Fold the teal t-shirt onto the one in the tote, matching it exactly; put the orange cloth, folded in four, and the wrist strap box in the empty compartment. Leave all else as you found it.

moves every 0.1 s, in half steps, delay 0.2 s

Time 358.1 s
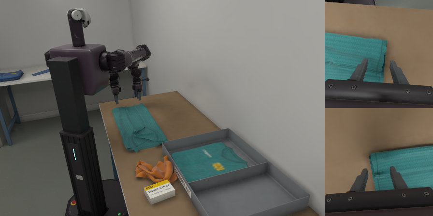C524 R442701746503600492530491405050e461594689 L399701731502600492470508595051e332597735

R497534500 L496534495
R497530500 L496530495
R497524500 L496524495e510512497
R498518497 L495518496e509506498
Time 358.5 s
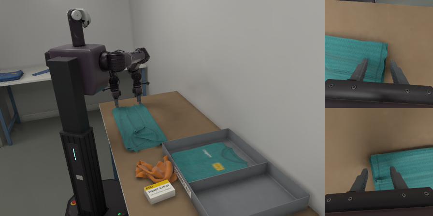C524 R441708746502600492530491405050e458600690 L398708730503600491470509595051e332601734

R498512497 L498512497
hold
hold
hold
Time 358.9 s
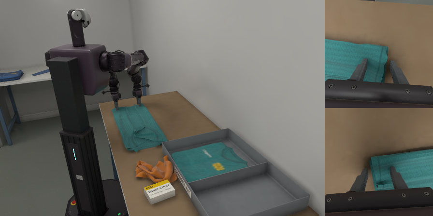C524 R441713746502600492530492405050e456603690 L397713730503600491470509595051e333603734

L499500498
R500500497 L499502498
hold
R499500496 L499502498
R499500496
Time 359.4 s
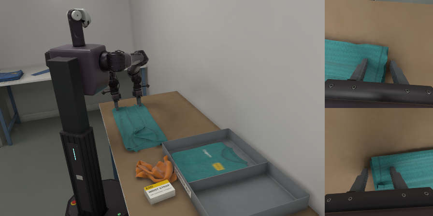C524 R441713746502600492530492405050e456603690 L397713730503600491470509595051e333603734

R499502496 L498502497
hold
L499502498
R499500498
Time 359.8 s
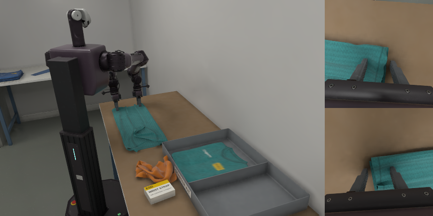C524 R441714746502600492530492405050e456604690 L397714730503600491470509595051e333604734

L500502497
R499500496 L500502497
R500500497
R502500496500500500494 L500502497500500500493
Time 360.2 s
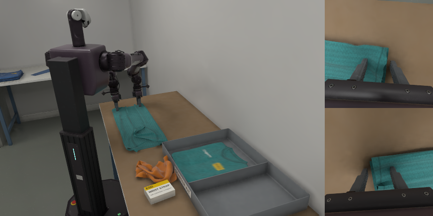C524 R441714746502600492530491405050e455604691 L397715730503600491470509595051e333604734

R499502493 L501502494
R501502492500500500488 L501502492500500500487
R503502490
R501500489497500500481 L501500494499500498490
R501500489496500498500 L501502492497500500490
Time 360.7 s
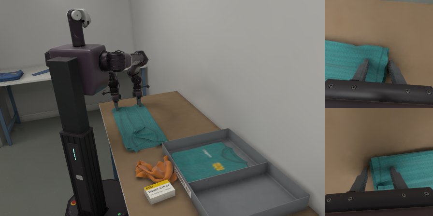C524 R441714746502600492530492405050e456604690 L398715729503600491470509595039e334604734

R499502493496500498490 L499504493497500500495
R499502493496500498490 L499502493496500498500
R501502494497500500495 L501504494496500498492
R502502493497500500500 L501504492496500498500
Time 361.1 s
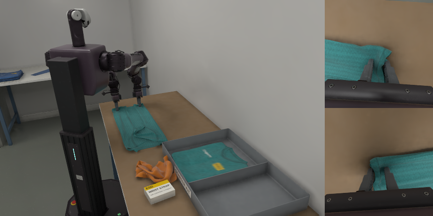C524 R442715744503599489530489405022e455604691 L398715728503599489470511595024e333605734

R501504492496500498493 L501504494496498498494
R501504492493500498500 L499504493494500499500
R502502493493500498494 L499504496494500499495
R501502492493500498494 L499504493493500498500
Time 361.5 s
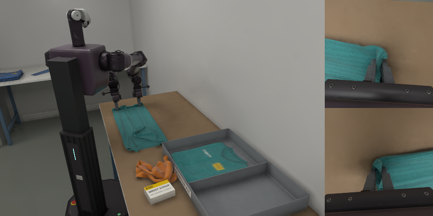C524 R442714743504599486530486406012e453605691 L398715727505599486470515594012e332605734

R503504490493500498500 L499504493493500498500
R501504489493500498500 L501504492492500499500
R501502489 L500504490
R503502490497500500500 L500502490497500500500
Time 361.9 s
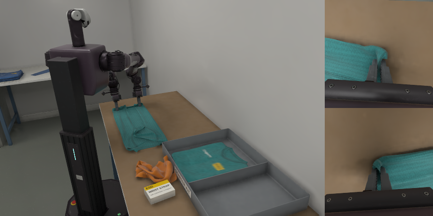C524 R442714743506598481530480407007e448606693 L399715727507598481470520593007e332606734

hold
L501504494500500500490
R502502493 L499504496
hold
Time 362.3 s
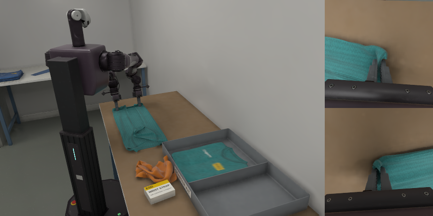C524 R442714742506598479530478407007e446607693 L399715726507597479470523593006e331606733

hold
hold
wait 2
R502494493 L498496494
R504486492502502499500 L498488494500502500500
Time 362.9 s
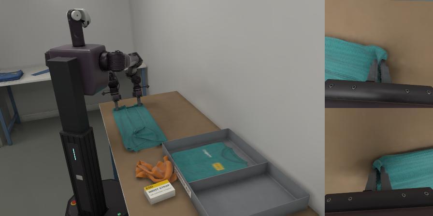C524 R442714742506598479530478407007e446607693 L399715726507597479470522593005e331606733

R504478492 L501478494501502502500
R503470490503500500500 L499468493502502503500
R504460489506500501490 L499462493505500504500
R503456488508500501500 L500456490507500502500
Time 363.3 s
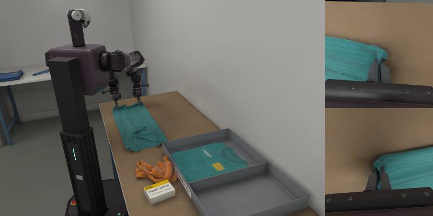C524 R442711742506598479529479407006e449605693 L399711725507598479471522593005e331605734

R505454486510500503500 L500454487510500503500
R505454484508500504500 L503456485510500503500
R505454484508500504500 L504456482508500504500
R504456482510500503500 L504456482508502504500e513468500
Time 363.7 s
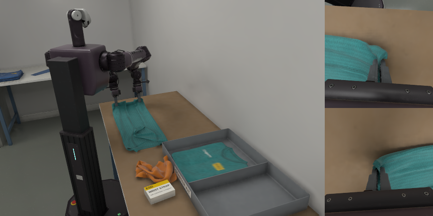C524 R443702739505599486530485406005e461596689 L399702723505599485470516594005e330600735

R505456481510500503500 L504456482510502503500
R505458481510502503500 L502458480511500504500
R504458479508502504500 L504460479509500505500
R504458479508500504500 L506460478508500504500
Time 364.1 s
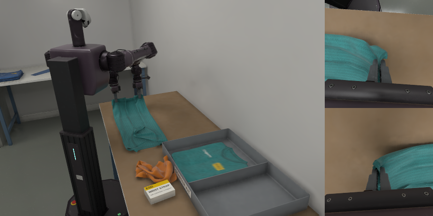C524 R445692736503600493530493405005e472589683 L400692720503600492471508595005e331594735

R506460478510500503500 L506460478510500503500e522466496
R506460478510500503500e528476468 L504460476510500503500e529450492
R506466478507500502500 L503464478508500504500e530448489
R504470482507500502500 L504470482507500502500e524454489
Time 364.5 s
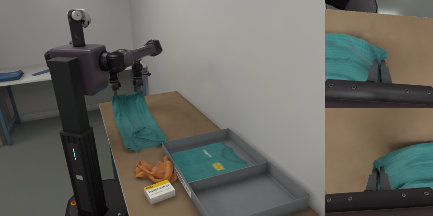C524 R446683731500600500530500405005e481584675 L402684715500600499471501596005e335588734

R502478486506500501500 L502480486504500502500e518470491
R501484489503500500500 L500484490504500502500
L498492494
hold
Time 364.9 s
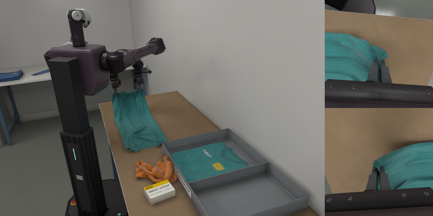C524 R447677728499600505530505405005e486580668 L403678712498600504470496595005e341578732

hold
hold
hold
R496498498
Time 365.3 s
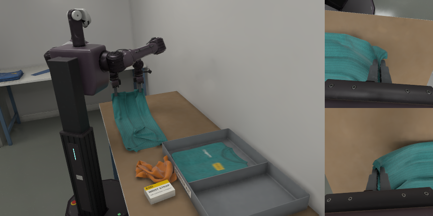C524 R447677728499600504530505405005e486580667 L403677711498600504471495595005e342577732

hold
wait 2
B499499500
B495496500
B489492500
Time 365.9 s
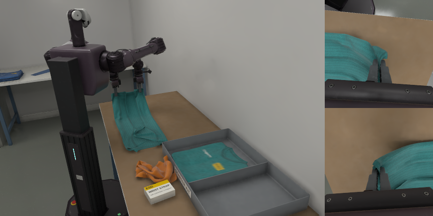C524 R447677728499600504530505405005e486580668 L403677711498600504471495595005e342577732

B481486500
R501496492503500500500 B474481500
L501496492 B468476501
B462472501
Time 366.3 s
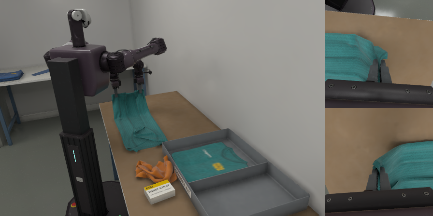C524 R449677721499600504530504405005e488580662 L405677705498600504470496595005e343577726

B457468500
B453465500
B450462500
R499498498 B447461501
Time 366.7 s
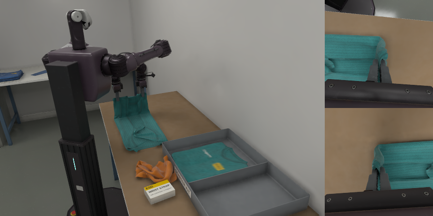C524 R455677699499600505530505405005e494580642 L411677683498600504470496595005e349577706

B446460501
B445459500
B446460500
B447461501
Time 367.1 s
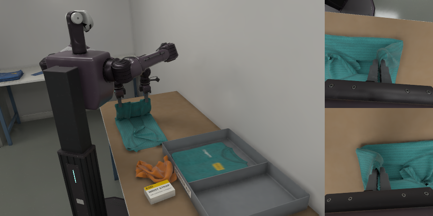C524 R463677671499600505530505405005e502580615 L419677655498600504470495595005e357577679

B450463501
B453465500
B458468500
B462472500
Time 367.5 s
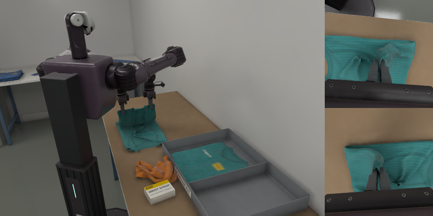C524 R472677644498600505530505405005e510580587 L428677627498600504470495595005e365577651

B468476500
B474480500
B481486501
B488491501
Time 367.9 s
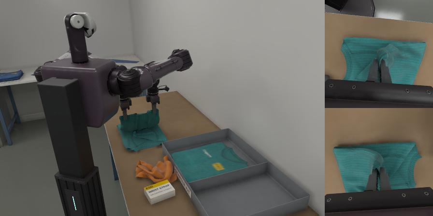C524 R477677625498600505530505405005e517580567 L434677608498600504470495595005e371577630

B495496500
hold
hold
hold
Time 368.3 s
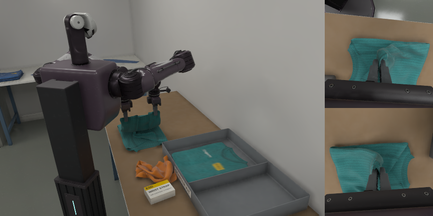C524 R479677620498600505531505405005e519580560 L435677603498600504470495595005e373577623

hold
hold
hold
hold
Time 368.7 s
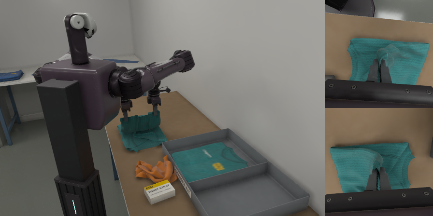C524 R479677620499600505531505405005e519580560 L435677603498600504470495595005e373577623

hold
hold
R499502496 L499504496
R500508490503500500500 L501508492503500500500
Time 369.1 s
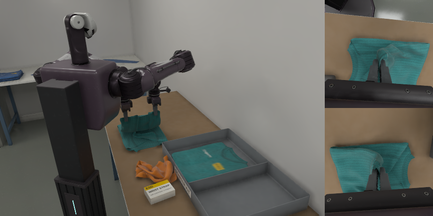C524 R479677620498600505531505405005e519580560 L435677603498600504470495595005e374577623

R503514488506500501500 L501514489506500501500
R506520485507500502500 L503518488507500502500
R505526481507500502500 L505524486507500502500
R505530481507500502500 L503530485508500501500
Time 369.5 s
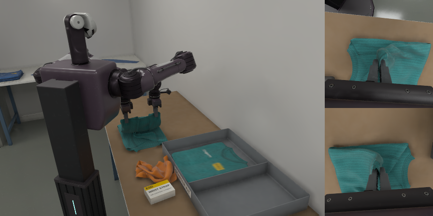C524 R479680618498600507531508405005e520581558 L436680602498600507470493595005e376578623

R505530481507500502500 L503532485510500503500
R504530482510500503500 L503532485510500503500
R504532482510500503500 L502532486508500501500
R505532484507500502500 L503532488508500501500
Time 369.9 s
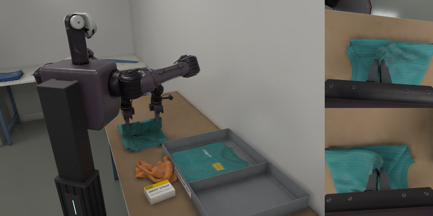C524 R481686614496599512530513406005e524585553 L437687599496599512470487595005e383582621

R505532484507500502500 L503532488507500502500
R505532486507500502500 L503532488507500502500
R505534486506502501500 L503532488506500501500e529520485
R503534485506500501500 L501534489506500501500e527520486
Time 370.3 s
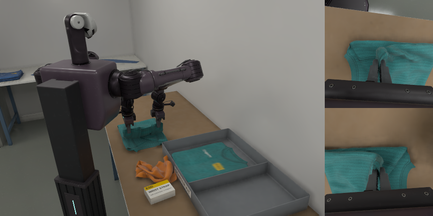C524 R483694611494598518530519407005e527589548 L438694596494598518470481594005e390587618

R505534486506500501500 L501534489506500501500e525522486
R503534488506500501500e505514491 L503534490506500501500e525526483
R501528489506500501500e502510493 L501530492504500502500e520524487
R501524492506500501500 L501526494504500502500e517520486
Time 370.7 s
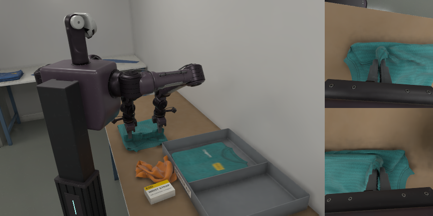C524 R484702608493597522530523407005e529593545 L440702594493597522471477593005e395592615

R499520493 L499520496e508518494
R499512496503500500500 L499512496503500500500e504522495
L498506497
R499500498
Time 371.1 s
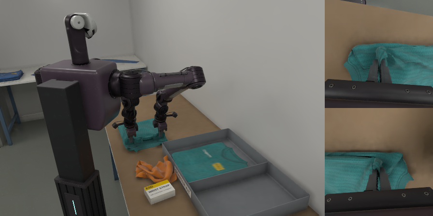C524 R485708606493597524530525408005e529596543 L440707593492597524471475592005e399597612

R499500498
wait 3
L496498501
hold
hold
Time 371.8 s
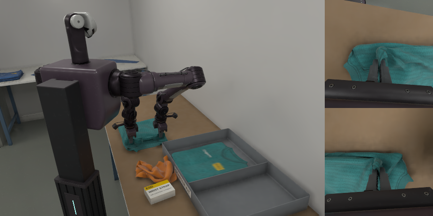C524 R485708606492597525530526408005e530596543 L440708593492597525471474592005e399598612

hold
R499498496500500500519 L499500496500500500520
R501498492500500500531 L501500492500500500532
R502498486 L502498486
R502498483500500500535 L502498483502500499536
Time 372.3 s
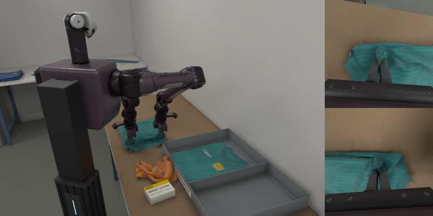C524 R485708606492597525530526408005e530596543 L440708593492597525471474592005e399598612

R504498479 L504498479
R503496478e510508474 L504496476
R504494476e509512470 L506496475
R505494474e511506469 L505494474
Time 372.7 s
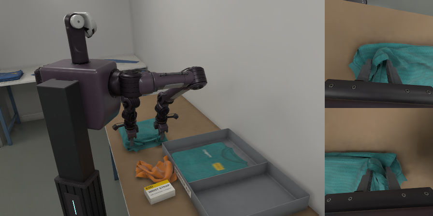C524 R486708602492597524530526408037e531596540 L441708589492597525471474592040e401599611

R508492474 L505492474
R506490472500500500504 L505490474500500500504
R506484478 L504484476
R504476482500500500514 L504476482500500500514
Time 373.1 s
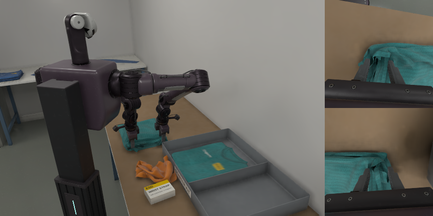C524 R488707597492597525530526408040e533597533 L443707584492596525471474592041e404600608

R500470490 L501470489
R498466497500500500510 L498466497500500500521
R496464501 L496464505
R495468506 L495468506e496474505
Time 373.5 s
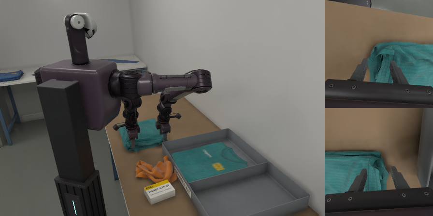C524 R489702593492597525529526408054e534595527 L444702580492596525471474592055e405599607

R496480505 L497482502e496482505
L497494500
hold
hold
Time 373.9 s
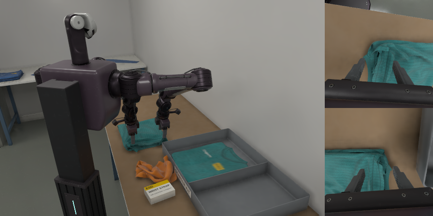C524 R489696594492597525530526408064e535593525 L444696581492597525471474592064e404594608

R494502502499500498503 L496502501497500500503
R495506506496500498507 L495506504496500498509
R494510512493500498500 L492512506493500498500
R494514515492500496513 L491516507493500498517
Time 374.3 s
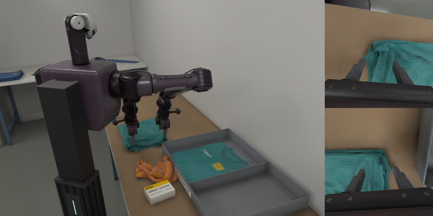C524 R489696595492597524529526408064e535594526 L444696581492597524471475592064e403594609

R495518516492500496500 L492520506490500497500
R494522515489500496508 L492522506489500496504
R495524509490500497500e483506546 L492524503489500496500
R495526504493500498500e485504537 L496526501493500498500
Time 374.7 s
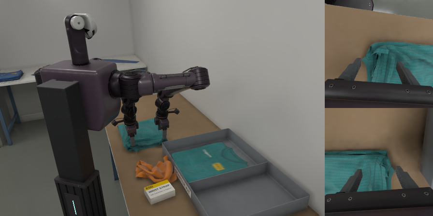C524 R488700598494598519530520407077e533594535 L443700583494598519470480594081e399596612

R497528500496500498500 L497528500496500498500
R499528498 L497530500
R499526498499500498500 L496526501499500498500
R498522501 L496522498
